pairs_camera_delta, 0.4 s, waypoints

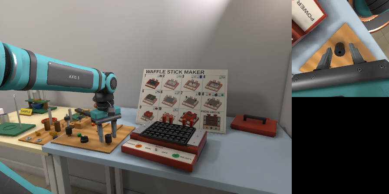R -155 163 743, 2 97 24, -77 17 -61, 47. Camera 368, -2 -97 -24

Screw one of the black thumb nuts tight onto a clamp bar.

position x=+0 y=+0 z=+0 rotation rx=+0.4 ry=-0.1 rz=+0.2 grip=-47
